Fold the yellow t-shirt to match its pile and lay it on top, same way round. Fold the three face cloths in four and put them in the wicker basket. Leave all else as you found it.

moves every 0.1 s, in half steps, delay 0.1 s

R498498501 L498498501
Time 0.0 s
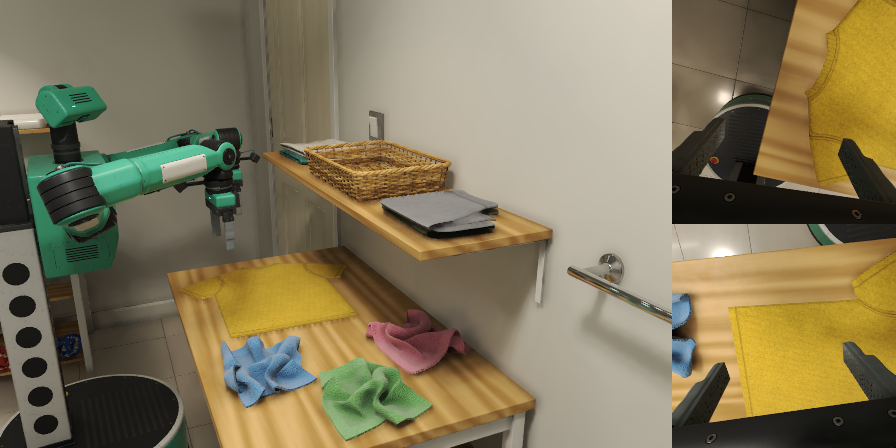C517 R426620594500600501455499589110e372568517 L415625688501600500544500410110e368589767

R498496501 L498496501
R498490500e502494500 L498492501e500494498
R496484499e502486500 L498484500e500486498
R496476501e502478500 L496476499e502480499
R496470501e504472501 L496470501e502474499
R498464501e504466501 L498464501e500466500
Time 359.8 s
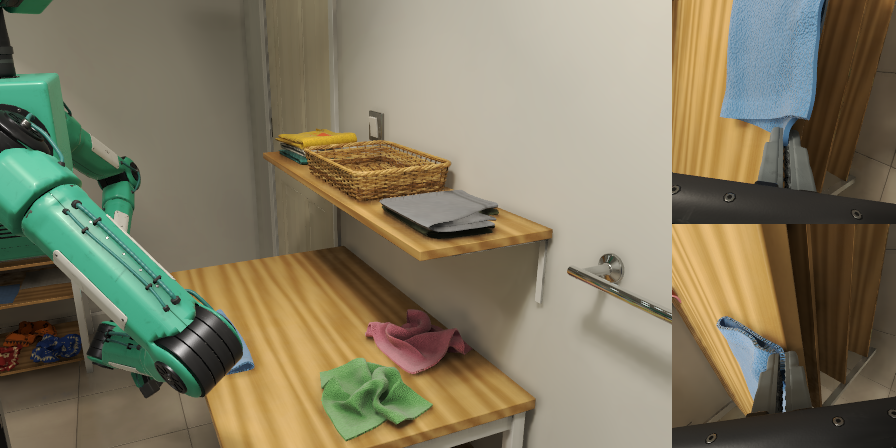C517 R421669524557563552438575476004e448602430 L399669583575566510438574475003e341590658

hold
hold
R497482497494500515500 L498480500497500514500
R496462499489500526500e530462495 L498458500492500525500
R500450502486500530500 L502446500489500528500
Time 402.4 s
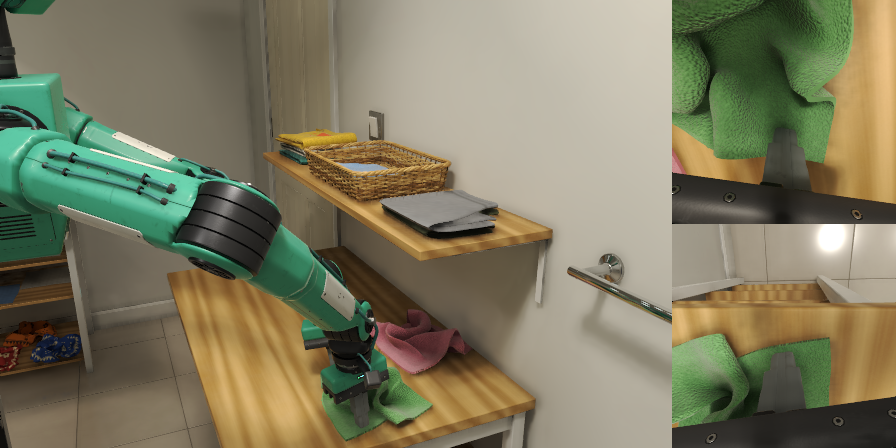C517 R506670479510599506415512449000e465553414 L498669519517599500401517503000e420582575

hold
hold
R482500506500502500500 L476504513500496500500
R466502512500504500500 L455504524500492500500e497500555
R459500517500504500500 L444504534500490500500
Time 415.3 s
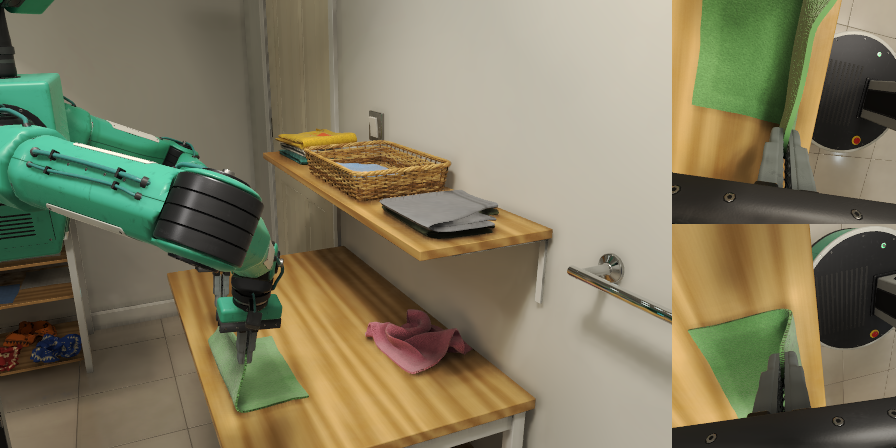C517 R453645496481598511408486463003e462548406 L431644555493597478408486464003e386578645

R538520512491500520500 L538522512491500518500
R536524511493502521500 L536524511493500519500
R534526511493502519500 L534526511493500519500
R535528509491500518500 L533530510493500519500
R533530510491500518500 L530532512491500518500
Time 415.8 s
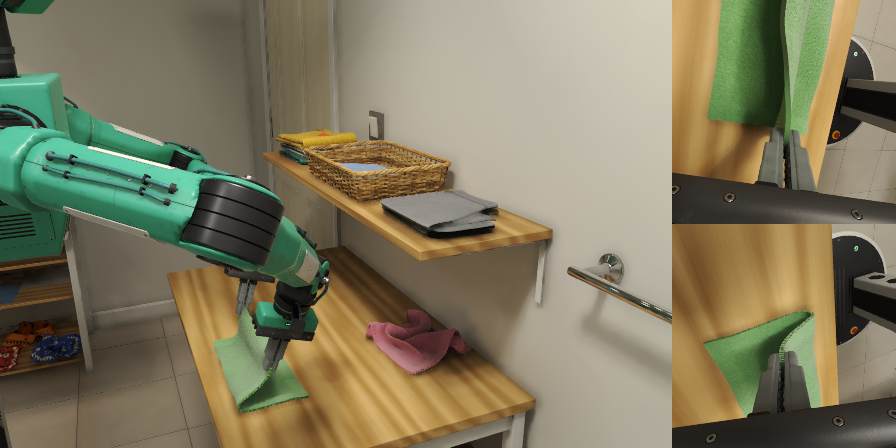C517 R463652499463593505412467466003e466552416 L442651557476593472412466466003e391581640

R530532512491500518500e518530562 L530532514491500520500
R526534511491500520500 L528536513493500521500
R524536510491500518500 L522538510493500519500
R518542509494500517500 L516542508494500515500
R513540505495500513500 L511540507495500513500
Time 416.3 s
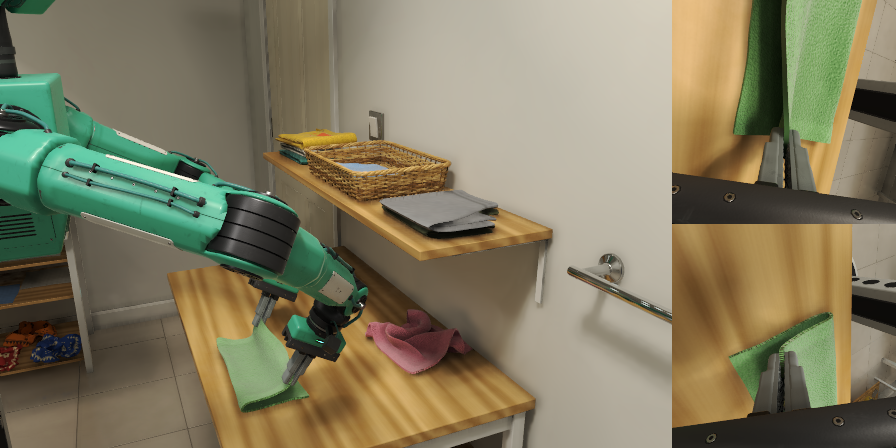C517 R471661502447585498420449469003e470560430 L450661560459584465420448469003e397586630

R505526503 L503526503
Le511498488
R496498499500500500500 L498498501
hold
hold
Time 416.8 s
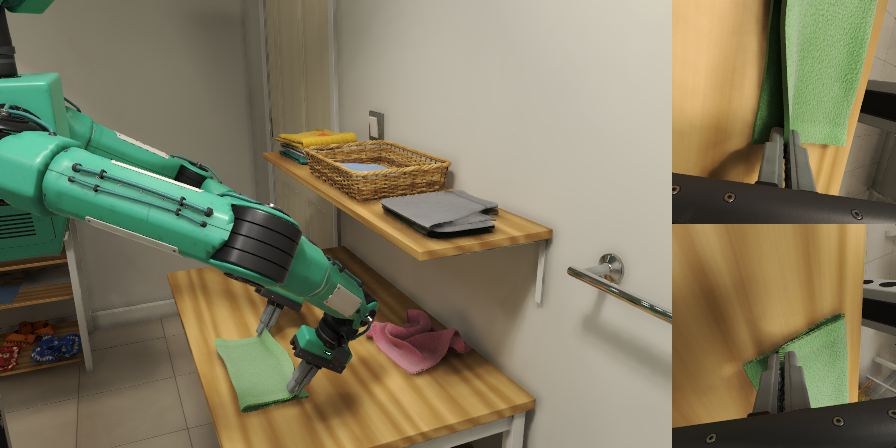C517 R472666502443582496423444470003e470566436 L451666561456582463422444470003e399588625

hold
R502498500 L503500503500500502500
R504500501500500500510 L507500504500500502510
R501498502500500500509 L505498503502500500509
R500494502500500500508 L501494502500500498514
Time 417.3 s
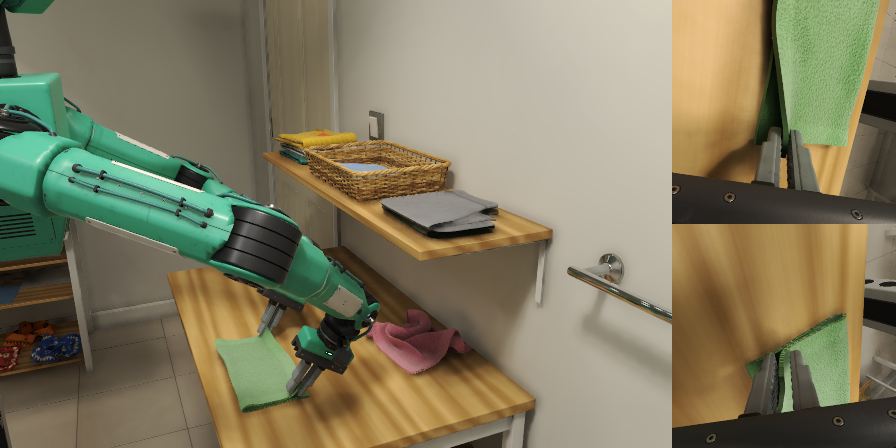C517 R473666502442582496423444470013e470566436 L452666561455581463423444470013e400589624

R500488502500500498500 L500490502500500498500
R500488500501500496500 L500488502501500496500
R509492504502500490500 L509492504504500491500
R518496509506500483504 L518496509506500483504
R526494513510500478500e504480493 L524496510510500478500
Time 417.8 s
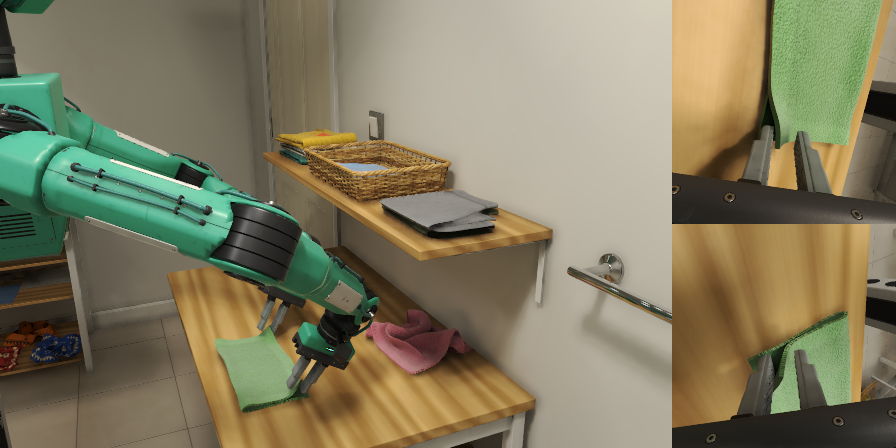C517 R475665503447585498420449469025e470565435 L454664562459584465420448469025e400587625

R528488511511500472505 L528490511511500472505
R522474510512498468500 L524476510512500468500
R515462508513496466500 L515462508515498467500
R503464511511486474500 L497464497512486476500
R496474516508472485504 L484472490509474488504e487482526
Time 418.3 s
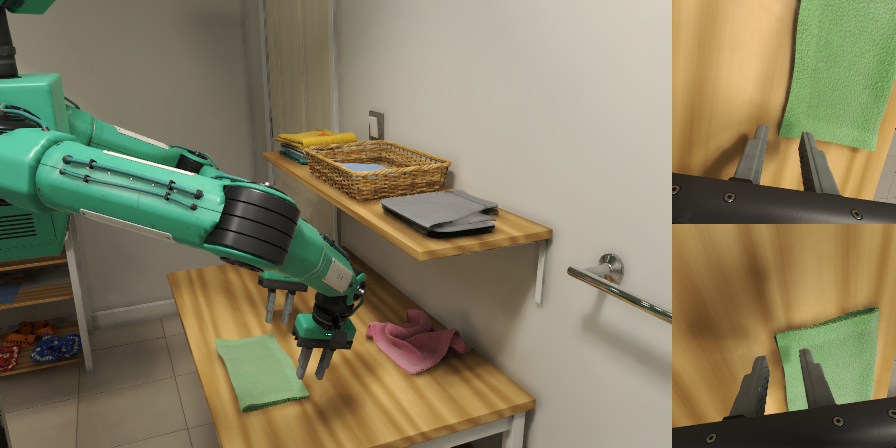C517 R481659506471595506411475463030e470557428 L460659564484595475410475463030e398582632

R495482519506466491500 L478482488510468494500
R493486521506464491500 L479482486510468494500
R491488518506464491500e506488516 L478484482510468494500
R491486518507464489504 L478484480510468492504
R488488522507464489500 L478488480510466494500
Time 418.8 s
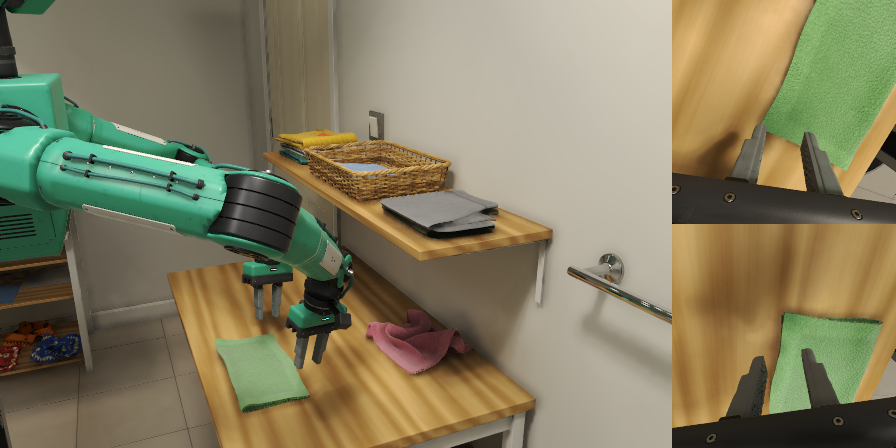C517 R480655510478598505425486435038e471553429 L455654560497598481424486437038e395579637

R488492522504464491500 L480490481508466494500
R490492522504466491500 L481492479508468494500
R490492524507466489504 L481494479510468494504
R488496524507464489500 L479496476510468494500
R488498524504464491500e506498526 L479496476510468494500
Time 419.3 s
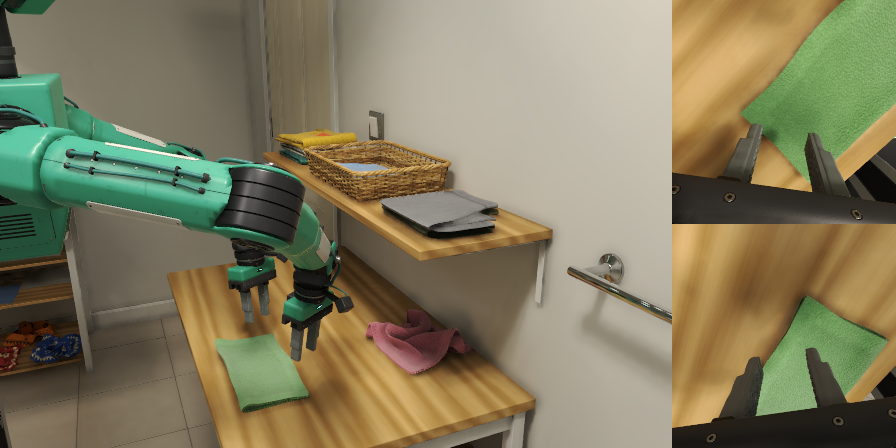C517 R477653517486599504449497414042e472552433 L450652555508599490446496416042e394581637

R486498523503466495500e507496531 L480498474505466497500
R484498525502466499503 L480500472502464499503e507516481
R482502524500466502500 L481504470500462500500e508520477
R479506526500466502500 L482506467500462500500
R477508525500464500500 L483508463500462500500
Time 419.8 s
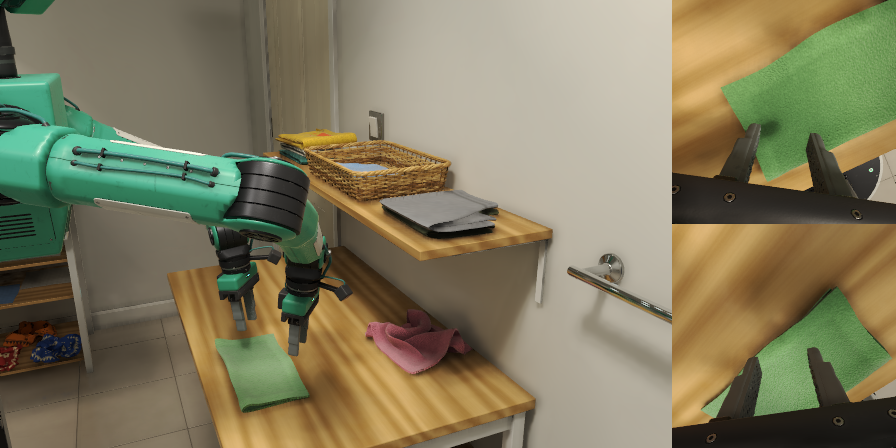C517 R473654523487599502480500402045e474551440 L445653547512599497476500403045e396585632

R475508525500464500504 L485508459500464498504
R475508527500466500500 L486510457500464498500
R472510528500466500500 L486512457500464500500
R472514528500466500500 L486516455500462500500
R472516528500466502503 L487518452500462498503
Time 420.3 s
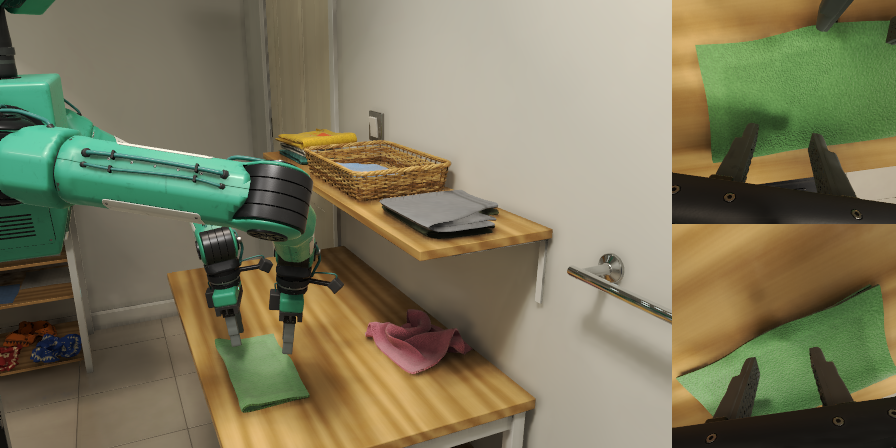C517 R467657530487599498512500401049e474554449 L442656536513599501510500401049e397594622

R470518528500466502500e499512547 L490518450500464498500e507530448
R470516528500466500500 L489518454500466500500
R481508518500480500500 L493512471500478500500
R492502506500494500500
L498498500
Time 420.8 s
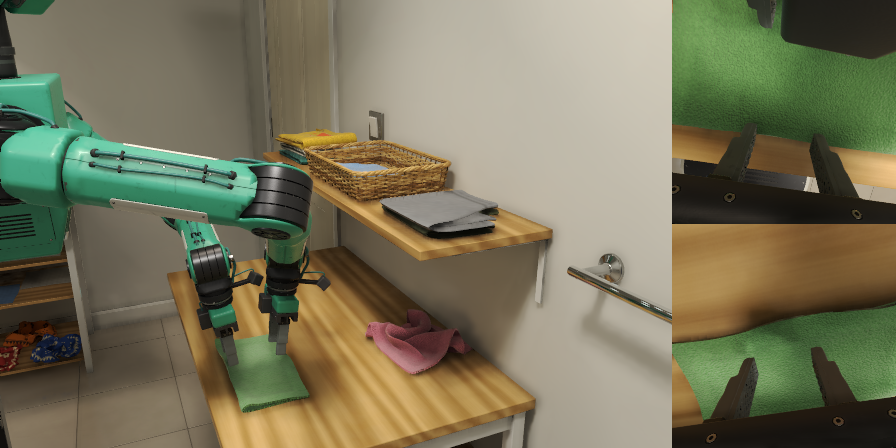C517 R461661536487599495536500407052e474557459 L440660526513599505537500407052e398602609

hold
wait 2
R500504500 L498506501
R500514500 L500514500
R500520500 L500522500
R502524499 L500524500
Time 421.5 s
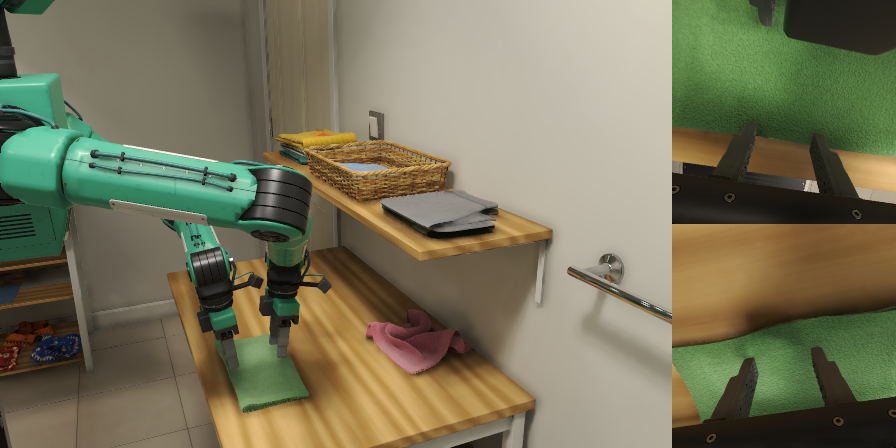C517 R462663536487599495536500407052e474558459 L440663526513599505536500407052e398603609

R502526499 L500526500
R502524499 L500524500
R502520500 L500522500
R500516500 L500518500
R500508500
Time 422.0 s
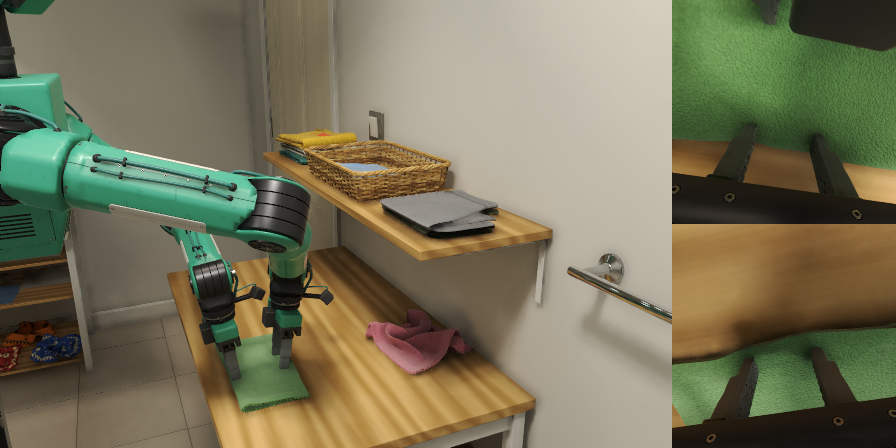C517 R463669536487599495536500407052e473563461 L440669526513599505536500407052e396605608

R500506500
hold
hold
R500506500500500500493 L498508500500500500493
R500506500500500500490 L498508500500500500490
R500506500500500500493 L498508500500500500490
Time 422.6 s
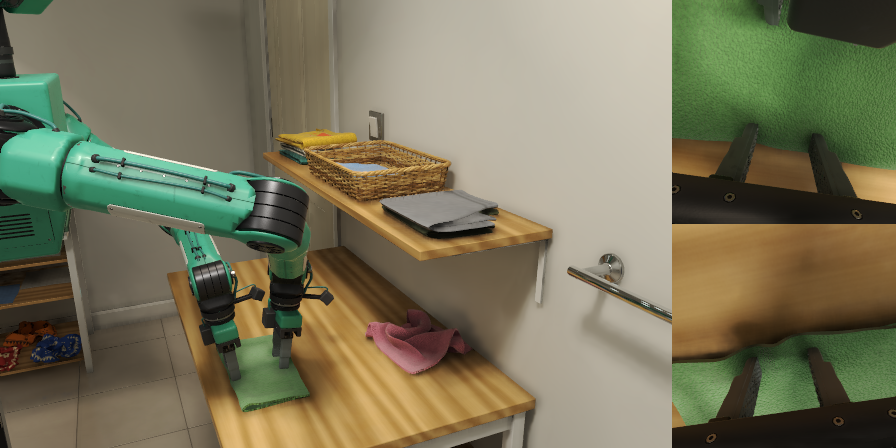C517 R463670536487599495536500407043e473563461 L440669526513599505536500407043e396605608

hold
R499506498
R499506498500500500493 L498508501500500502492
hold
R499506498500500500493 L497508503500500500492
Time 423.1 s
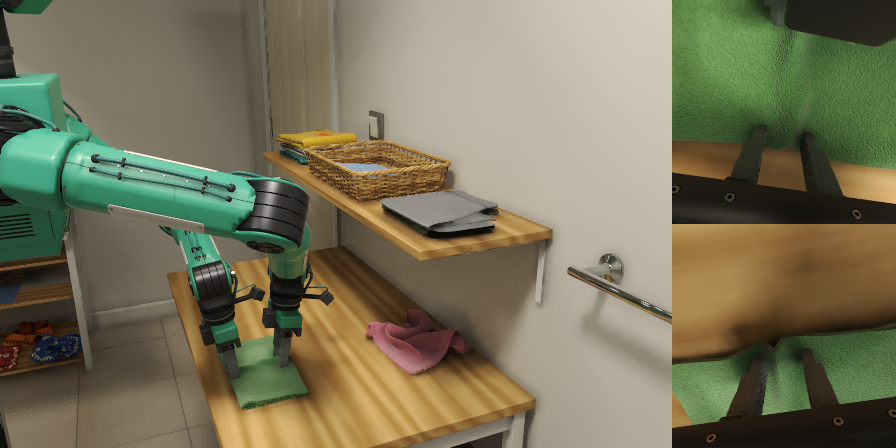C517 R463670536487599495537500407033e473563461 L441669526513599505536500407033e396605608

hold
R499506498500500500492 L498508501500500502493
hold
R500506500500500500492 L498508501500500500492
hold
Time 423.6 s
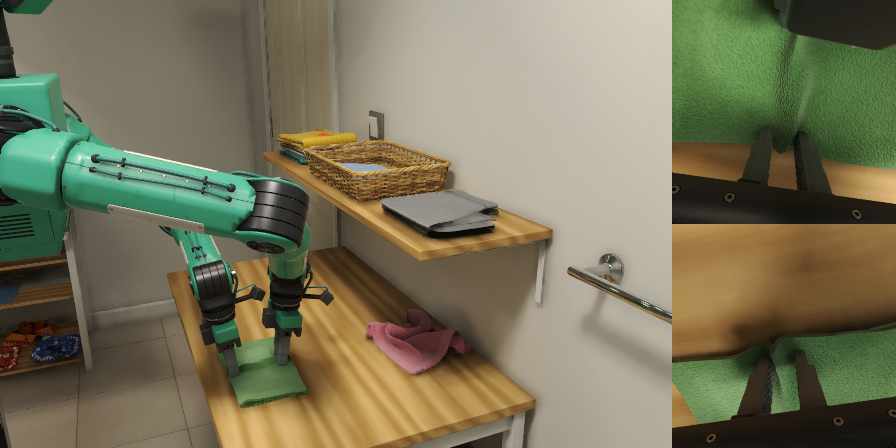C517 R463670536487599495537500407015e473563461 L441669526513599504536499407016e396605608

R499506498500500500494 L497508503501500502492
hold
R499506498500500500495 L496510501500500500494
R499506498500500500495 L496510501500500500494
L496508501500500502495
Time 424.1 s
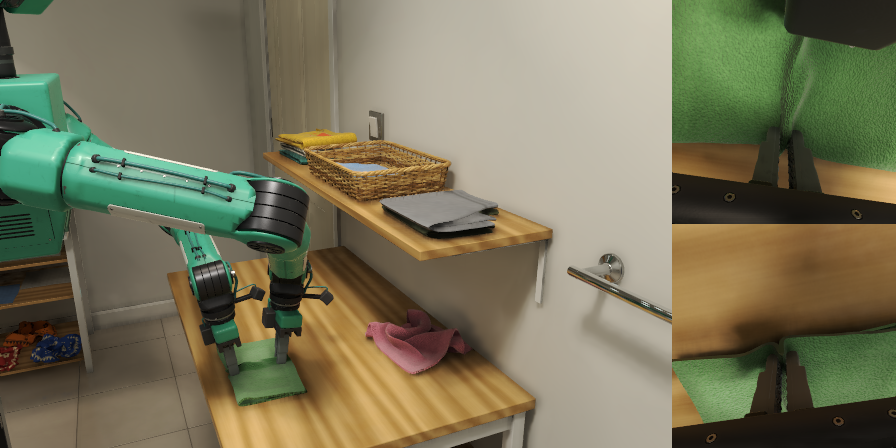C517 R463670536487599495537500407006e473563461 L441669526514599505536499407009e396605608

L496508501500498502495
L496510501500498502495
R501506496498502500490
hold
hold
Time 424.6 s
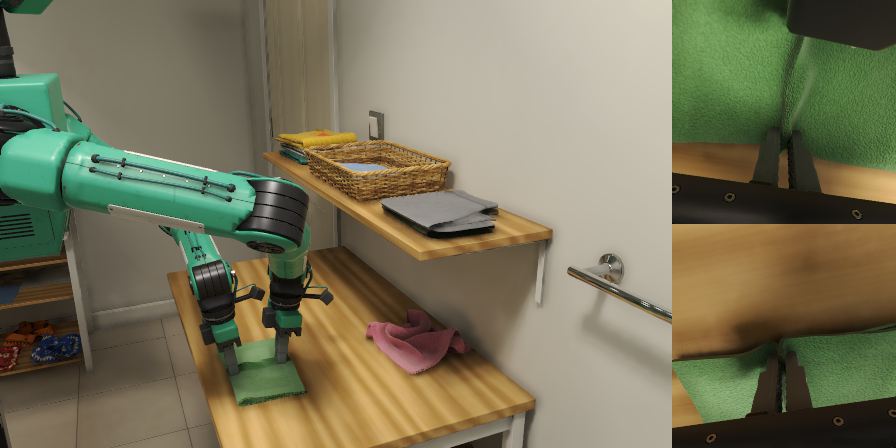C517 R463670536487599495537500407005e473563461 L441669526514599504537499407009e396605608

L496508501501500502500
hold
hold
R501498496 L496500501e506494501
R501488496 L496490501
R500478498e504482499 L496478499
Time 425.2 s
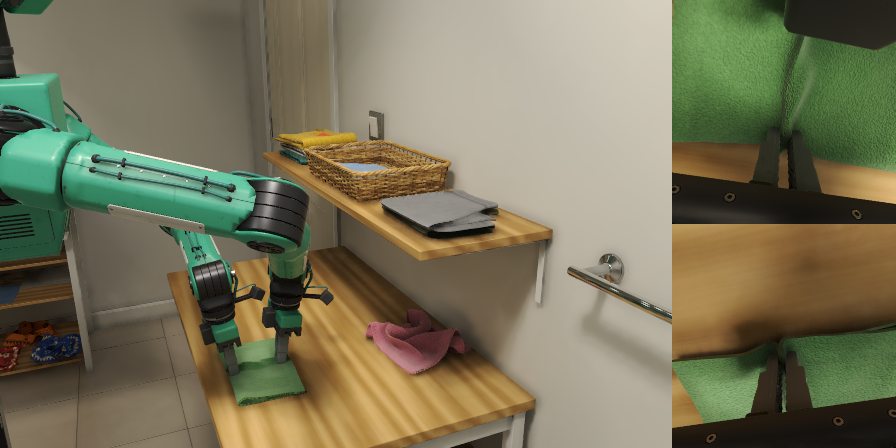C517 R463669536487599495537500407005e473563461 L441669526513599505536500407009e396605608

R498468500 L496466499500500500500
R496464501 L496462499
R498464501 L498462501
R500468500 L498468500
R500476500 L498476501
